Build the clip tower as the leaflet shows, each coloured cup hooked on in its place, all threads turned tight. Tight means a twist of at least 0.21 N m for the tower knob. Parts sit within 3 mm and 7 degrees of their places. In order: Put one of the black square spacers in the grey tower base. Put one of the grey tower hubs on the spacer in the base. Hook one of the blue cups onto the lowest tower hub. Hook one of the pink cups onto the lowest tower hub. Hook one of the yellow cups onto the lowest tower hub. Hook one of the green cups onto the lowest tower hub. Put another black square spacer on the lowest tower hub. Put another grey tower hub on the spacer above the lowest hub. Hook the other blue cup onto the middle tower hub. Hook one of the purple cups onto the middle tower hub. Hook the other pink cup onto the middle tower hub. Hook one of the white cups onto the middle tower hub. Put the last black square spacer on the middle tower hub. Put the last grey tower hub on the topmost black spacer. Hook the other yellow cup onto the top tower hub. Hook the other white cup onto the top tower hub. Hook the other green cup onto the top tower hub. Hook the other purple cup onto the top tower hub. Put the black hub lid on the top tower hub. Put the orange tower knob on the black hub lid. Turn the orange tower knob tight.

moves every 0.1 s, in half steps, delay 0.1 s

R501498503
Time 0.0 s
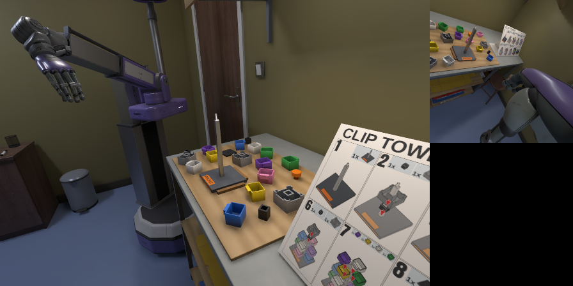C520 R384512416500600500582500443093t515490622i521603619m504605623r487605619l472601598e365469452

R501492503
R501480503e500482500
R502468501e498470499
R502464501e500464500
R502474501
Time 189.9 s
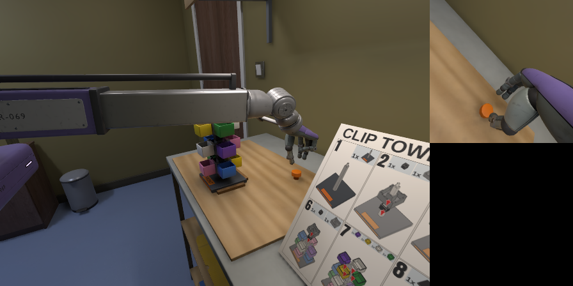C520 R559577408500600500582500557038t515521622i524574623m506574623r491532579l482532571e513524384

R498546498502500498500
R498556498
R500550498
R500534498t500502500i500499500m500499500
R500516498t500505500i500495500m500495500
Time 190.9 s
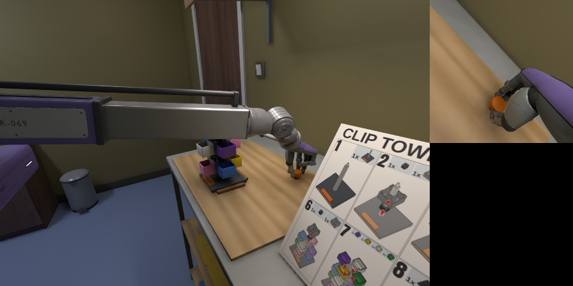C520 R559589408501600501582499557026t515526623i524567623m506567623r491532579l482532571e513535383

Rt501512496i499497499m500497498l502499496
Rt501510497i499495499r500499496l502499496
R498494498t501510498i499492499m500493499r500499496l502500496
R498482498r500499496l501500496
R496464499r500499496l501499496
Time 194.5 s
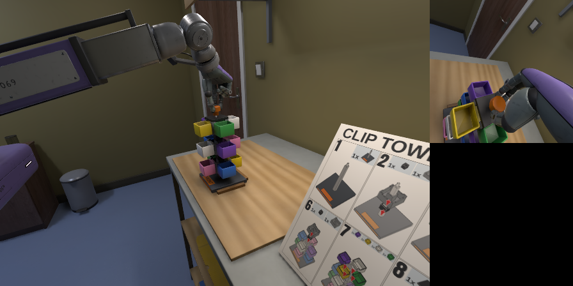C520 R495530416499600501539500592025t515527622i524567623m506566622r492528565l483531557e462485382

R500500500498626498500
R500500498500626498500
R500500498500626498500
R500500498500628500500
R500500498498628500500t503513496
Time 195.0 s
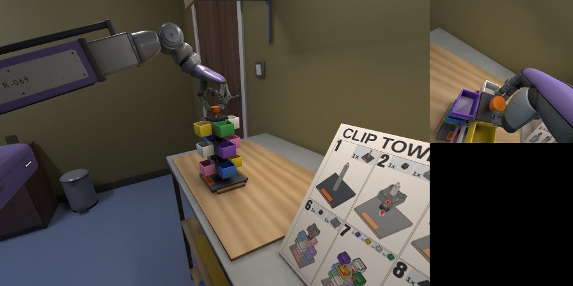C520 R495530416499600501600501506024t514527622i524567623m507567623r492528565l483531557e446485398

R500500498498626500500
R500500498498628500500
R500500498498626502500
R500500498498620502500
R500500498498608502500t503510497i499495499m500496499l501500500
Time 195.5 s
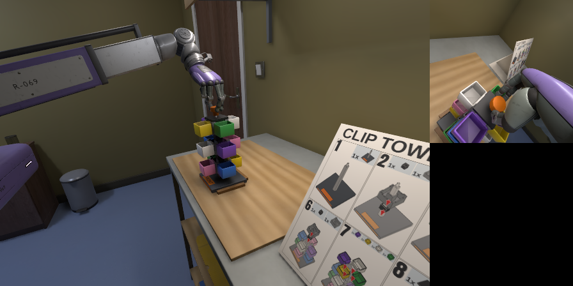C520 R495530416501600502555501417024t514527622i524567623m507567623r492528565l483531557e456484422

R499500496498568502500t501503500i500498500m500499500r500500499l501500500
R499500496498520502500t500499500i500501500m500501500r500500501l500500501
R499500496498458502500r500500501l500500501
R500500498500410502500i500502500m500501500r499500500
R498498498500378502500t500500499m500501500r500500499
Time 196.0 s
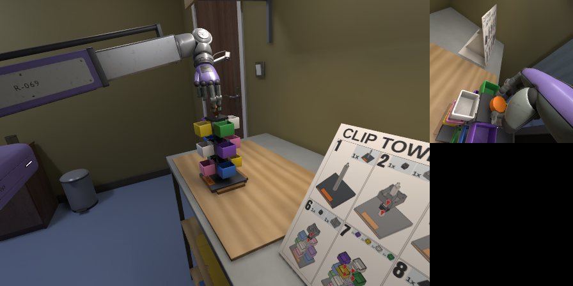C520 R495530416501600500518500402028t514525622i524568623m507568623r492528566l483531557e465484428

R498496498500370500500t500498500i500503500m500503500
R499498496500368498500
R500498498502366498500
R499498496502368498500r499501505l500499504
R498496498502368498500r499501506l499500504
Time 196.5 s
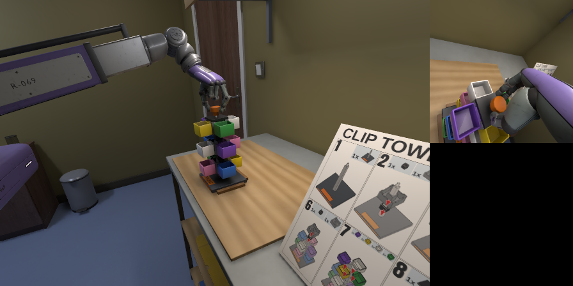C520 R495530416499600500594501466032t514524622i524571623m507571623r492528565l483531557e447485409

R498496498502368498500t501500500l499501509
R500496498504368499500r500501503l500501505
R502496498504366499500r500502506l500501505
R502496498504370499500t500502500i500498500m500498500r500502506l500501507
R500496498504376499500t500506500i500495500m500495500l500501506
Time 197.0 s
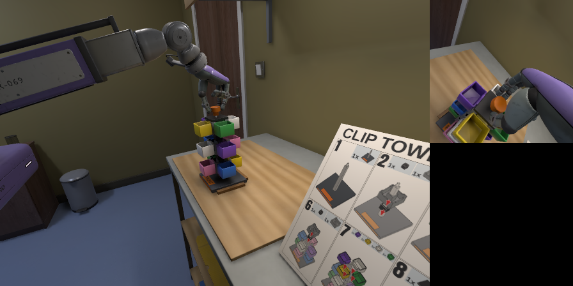C520 R495530416499600499580501559033t515523622i524571623m507571623r492530573l482531565e454485386

R500496498502390500500t500509500i500492500m500492500
R500498498502428500500t500500499i500495500m500495500
Rt499502499i499499500m500499500
Rt499509497i499497499m499498498r500499498l500500499
Rt500515496i499495499m499496498r500499496l501499496
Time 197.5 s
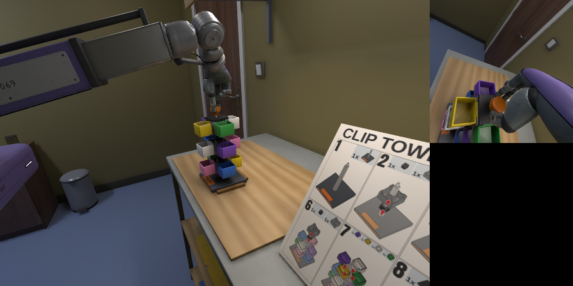C520 R495530416501600500511500599027t516525622i524566623m507566623r492532579l482532570e471484381

Rt500517496i499493499m500494498l502499496
R500498498500524502500t500513497i499494499m500495499r500499496l502499496
R500498498501566504500t499511497i499495499m500496499r500499496l502500496
R500498498500604502500t499512496i499494498m500495498r500499496l501499496
R500498498500622500500t500511497i499495499r500499496l501499496
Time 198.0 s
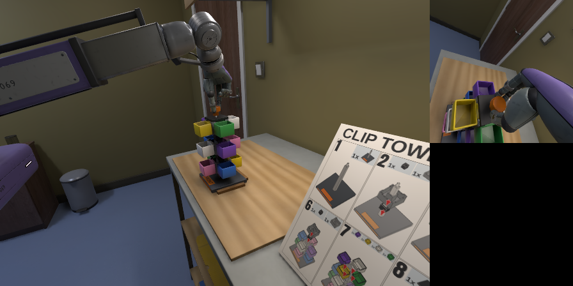C520 R495530416499600500527500596025t515527622i524566623m506567623r492530574l483531565e468484381

R500498498498628500500t501512497i499494499r500499496l500499496
R500498498498632500500t502513496i499493499m500493498r500499496
R500498498498634498500t502514496r500499496l500500498
R500498498498634498500i499493498r500499496l500501498
R499498496498634498500r500500496
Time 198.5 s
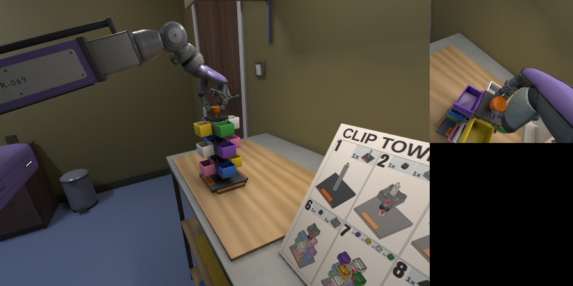C520 R495530416498600501597502525025t515527622i524566623m507567623r492529568l483530559e448485394

R499498496498636500500l500501499
R499498496496636501500
R499498496496634503500r500500497
R497498496496630503500
R497498496498622502500
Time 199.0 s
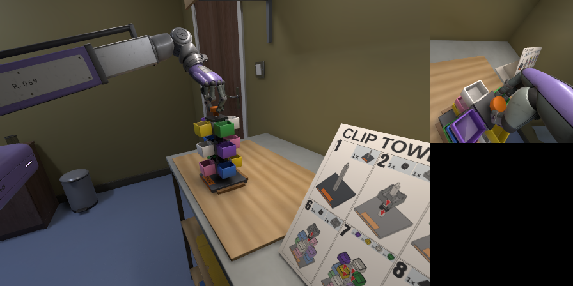C520 R495530416500600502566501425024t515527622i524566623m507567623r492529565l483531557e453484419

R497498496499596504500t501507498i499497499m500497499r500500499
R497496496499550504500t500499500i500499500m500499500r500500501
R498498498499490504500i500501500m500501500
R498498498500432502500
R498498498500392500500t500500499i500501500m500501500
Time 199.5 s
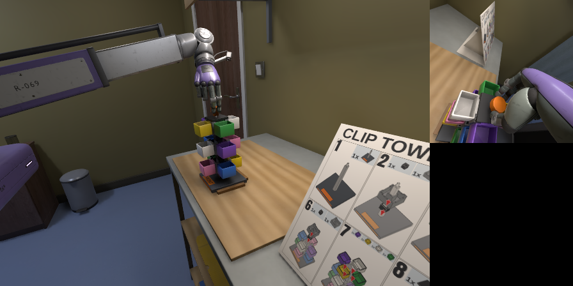C520 R495530415500600501513501401027t515525622i524566623m507567623r492528565l483531557e467484428

R497498496502374500500t500499500i500501500m500501500
R500498498502366498500t500497500i500503500m500503500
R500498498502368498500
R498498498502366498500t500499500r500500502l500500502
R498498498504368497500r499501506l500499505
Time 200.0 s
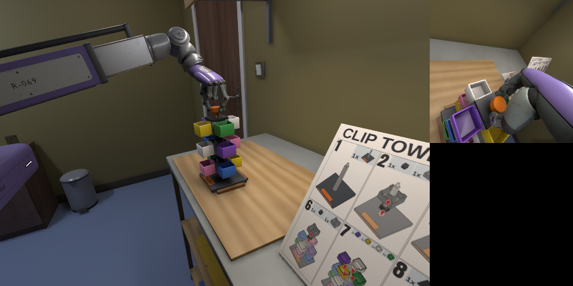C520 R495530416498600500590502456033t515523622i524570623m507571623r492528565l483531557e448484411

R500498498504366497500t500501500i499501500l500501509
R500496498504368497500r500500505l500500506
R500496498504368499500r500500505
R500496498504366499500r500501503l500500502
R502496498504370499500t500504500i500497500m499496500r499502504l500502506
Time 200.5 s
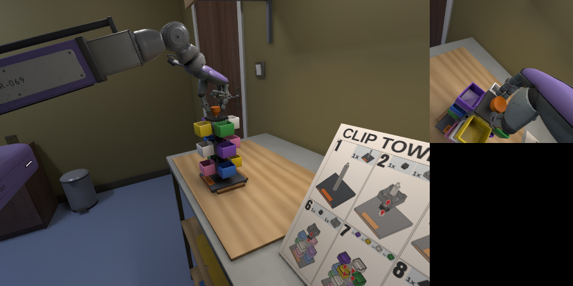C520 R495530416499600499581502559033t515523622i524571623m507571623r492529573l483531565e452485388

R500496498504380499500t500507500i500494500m499492500
R500496498504408501500t500510500i500491500m500494500r500501502
R500498498504450501500t500499500i500496500m500499500
Rt500504499i500499500m500497499l500500501
Rt500510497i499498499m500494498r500499497l500499499
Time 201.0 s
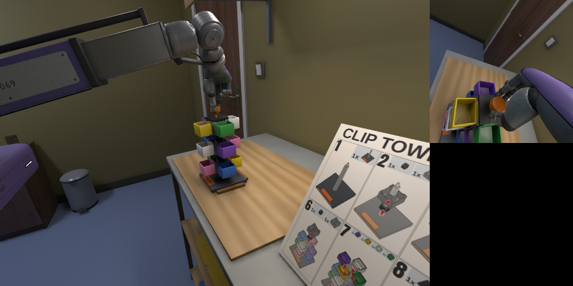C520 R495530416500600500511500599026t516525623i524566623m506567624r491531578l482532570e472484381

Rt500516495i499495498m500492497r500499496l501499496
R500498498500506500500t500516495i499494498r500499496
R500498498498542500500t500516495i499493499m500491497r500499496l502500496
R500498500498586500500i499493499r500499496l501500496
R498500498498616500500r500499496l501499496
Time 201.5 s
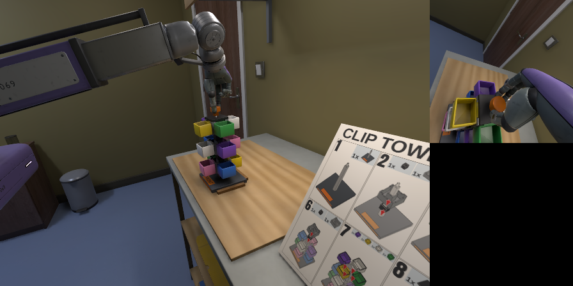C520 R495530416499600500519500598025t516527622i524566623m507566623r492530574l483531565e470485381

R498500498500630498500m499491497r500499496l501499496
R500500498500632498500r500499496l501500496
R500500498500634498500
R500500498498634500500r500499496l500500498
R499500496498632500500
